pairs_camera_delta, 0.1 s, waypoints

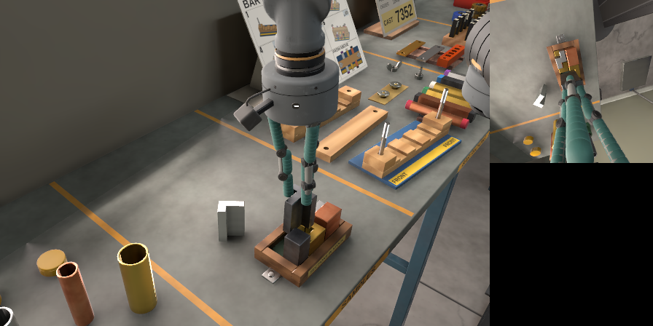R 86 40 685, 8 83 56, 98 5 -21, 23. Base. Camera 567, 0 -81 -59

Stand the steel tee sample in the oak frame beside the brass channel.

position x=+0 y=+17 z=+12 rotation rx=+0.1 ry=-0.3 rz=-0.3 grip=-23 | base forward=+0 left=+0 turn_left=+0.0
